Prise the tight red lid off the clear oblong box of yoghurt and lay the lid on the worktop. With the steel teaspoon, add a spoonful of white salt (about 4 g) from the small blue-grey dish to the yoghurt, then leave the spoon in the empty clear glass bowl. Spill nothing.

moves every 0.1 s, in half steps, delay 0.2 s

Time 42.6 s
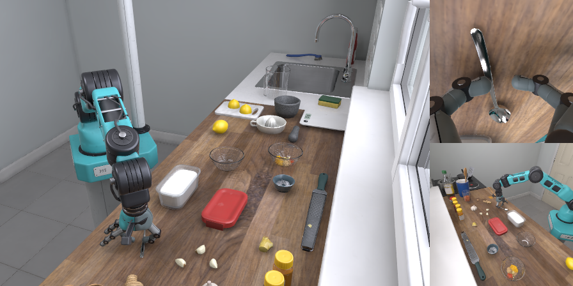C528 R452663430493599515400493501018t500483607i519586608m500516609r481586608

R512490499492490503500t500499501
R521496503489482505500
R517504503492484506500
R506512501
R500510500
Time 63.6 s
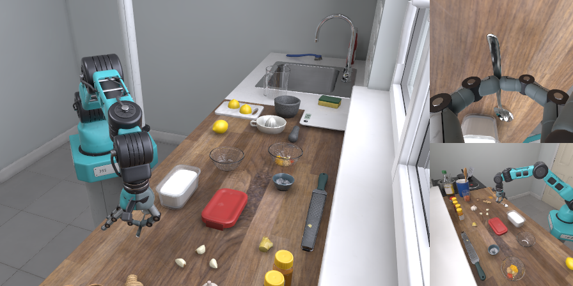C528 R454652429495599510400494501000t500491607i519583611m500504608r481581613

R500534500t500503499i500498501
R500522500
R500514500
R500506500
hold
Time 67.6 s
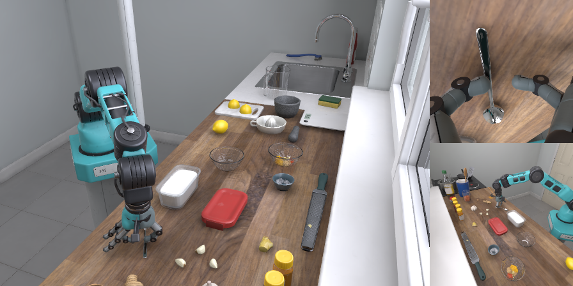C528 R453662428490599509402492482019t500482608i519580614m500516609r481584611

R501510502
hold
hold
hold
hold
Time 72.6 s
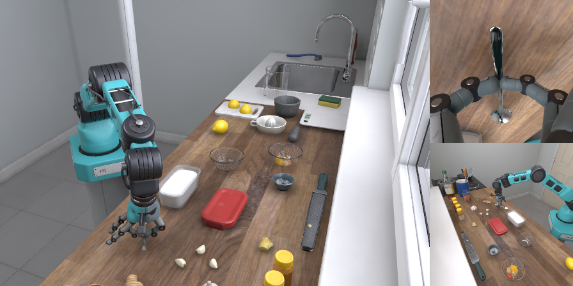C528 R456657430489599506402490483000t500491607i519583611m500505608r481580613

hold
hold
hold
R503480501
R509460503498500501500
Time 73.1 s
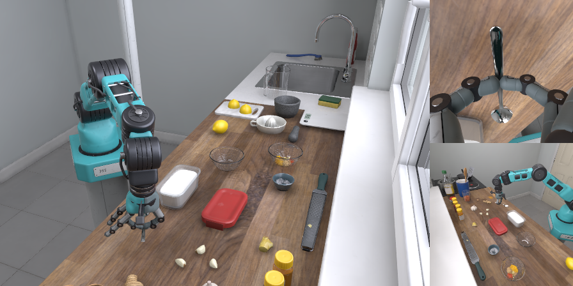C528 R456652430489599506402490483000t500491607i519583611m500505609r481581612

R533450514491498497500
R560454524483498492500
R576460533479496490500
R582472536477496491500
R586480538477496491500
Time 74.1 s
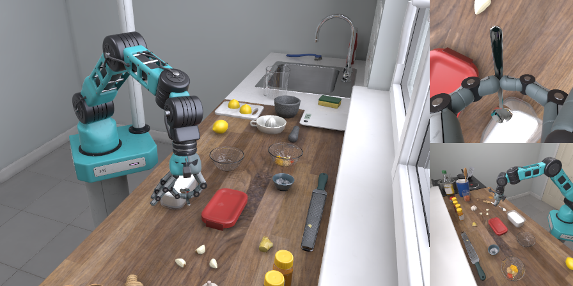C528 R485637443500598479402496479000t500491607i519583611m500505609r481581612

R585484543476496492500
R584484545476496492500
R584484545476496492500
R582486546474496491500
R582486546474496491500
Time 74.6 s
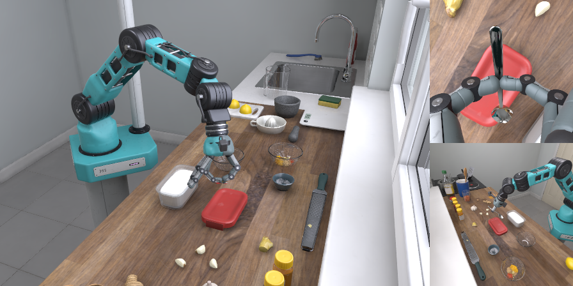C528 R507633453509590458403499476000t500491607i519583611m500505609r481581612

R583486547476496492500
R583488547476496492500
R583488547476496492500
R581488549476496492500
R583490550476496492500
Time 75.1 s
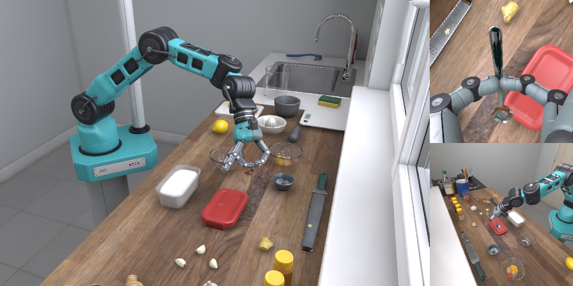C528 R529629466518577439404501473000t500491607i519583611m500505609r481581612

R579498548476496492500
R572510545476498492500
R554530533482498495500
R535546520491498497500
R517546508
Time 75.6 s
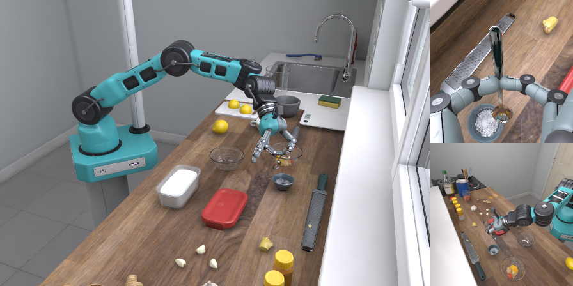C528 R550627478525561425405501469000t500491607i519583611m500505609r481581612

R505536504
R500520500
hold
hold
hold
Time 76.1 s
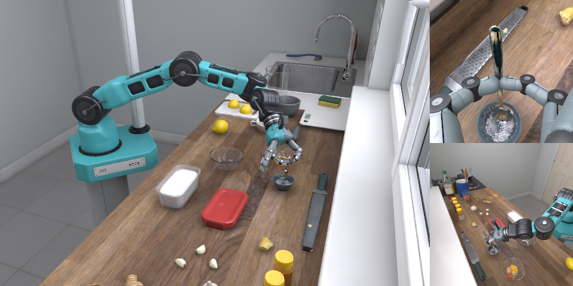C528 R555637481526558423405501469000t500491607i519583611m500505609r481581612

R497512499496500498500
R494522502493500497500
R493528505491500497500
R495524503492500496500
R497520502
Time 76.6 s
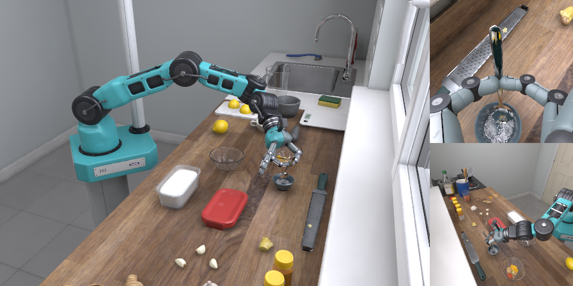C528 R554639481527555421405501469000t500491607i519583611m500505609r481581612

R499512498
R499510498
R501510497
R502508496507502503500
R502508492515502504500
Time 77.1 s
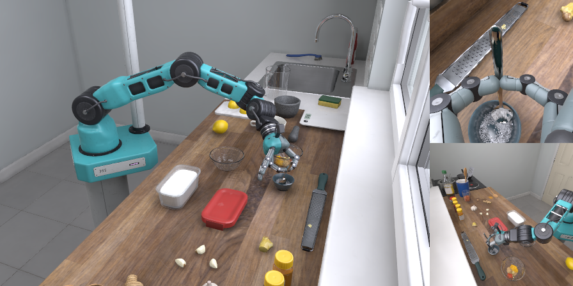C528 R553643481528552419405502468000t500491607i519583611m500505609r481581612

R500510490518500505500
R500510490519498504500
R503514491525498505500
R504516488532498505500
R502516489529498504500
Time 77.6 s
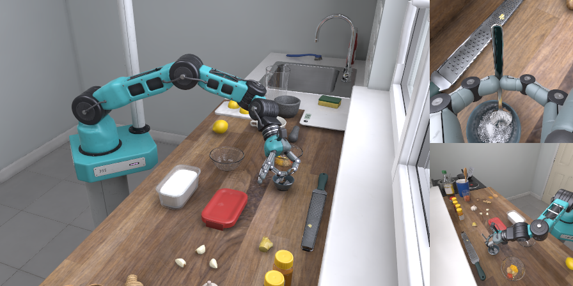C528 R554646479526562426405503469000t500491607i519583611m500505609r481581612

R500512493522498504500
R502510496517498503500
R502510496517498503500
R503512501517498503500
R504512502517498503500
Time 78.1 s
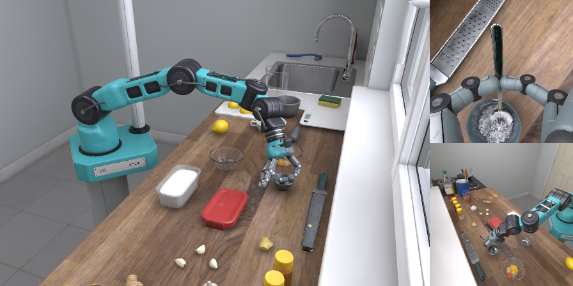C528 R554650477524578443405506469000t500491608i519583611m500505609r481581612

R502510503516498502500
R503510505516498502500
R502506506513500501500
R501506504510500500500
R498502504510502500500
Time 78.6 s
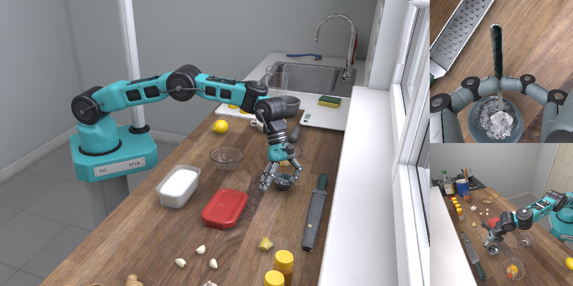C528 R555652478523587456406508468000t500491608i519583611m500505609r481581612

R496502501513504501500
R492502498518512502500
R484504494522520500500
R484506494521522498500t500503499m500494497
R486502493518522498500
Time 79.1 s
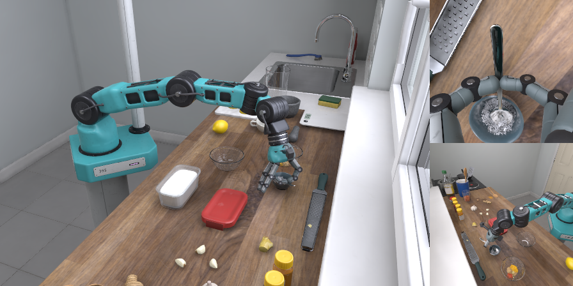C528 R554653479520592466404511474000t500491608i519583611m500505609r481581612

R488506496518520498500
R487502495519518496500
R484500494521522495500
R481496496522526493500
R482490495520520494500
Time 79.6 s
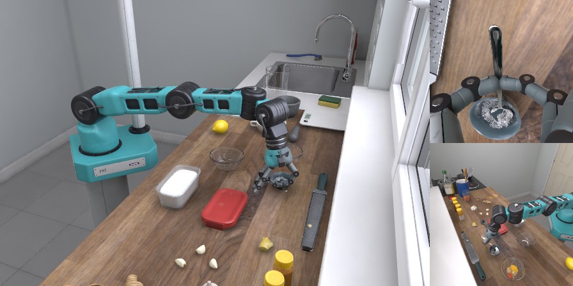C528 R550654478516596479401515495000t500491608i519583611m500504609r481581612

R488484493517512496500
R492482491512506497500
R492482491509502496500
R493490493509498496500
hold
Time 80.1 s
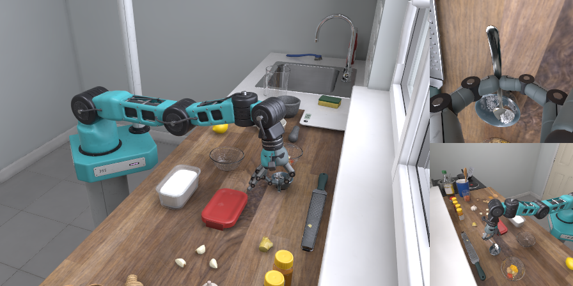C528 R547651476517598490402518513000t500491608i519583611m500504609r481581612

hold
hold
Rt500504498
hold
hold
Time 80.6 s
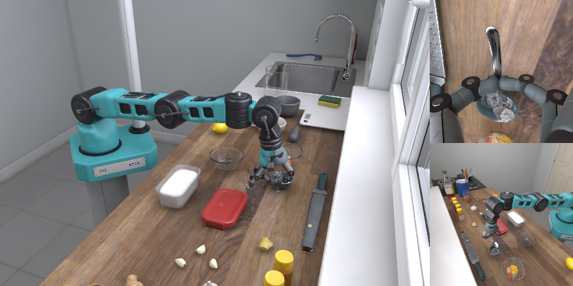C528 R546650475518598494403519513000t500491608i519583611m500504609r481581612

hold
hold
R498484504500496500500
R490466507498492501500
R477454501500498500500
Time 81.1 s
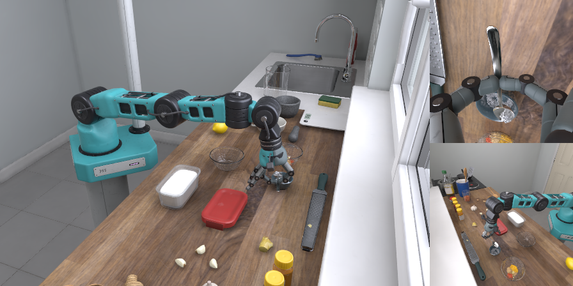C528 R546650475518598494403519513000t500491608i519583611m500504609r481581612

R464458490503508498500
R443466488502508496500
R424484489502504499500
R417498489503508498500
R416502494505512497500
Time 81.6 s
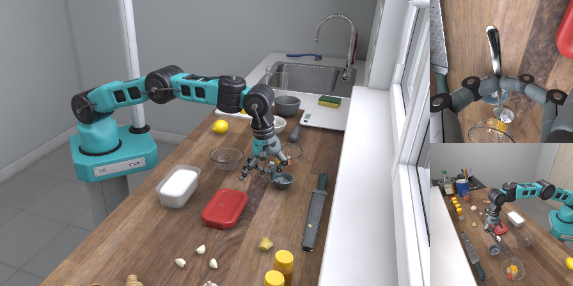C528 R539641475519598495403520513000t500491608i519583611m500504609r481581612

R415504495506512498500
R413504494504508499500
R416500494504506499500
R415498493504506499500
R418492493504506499500
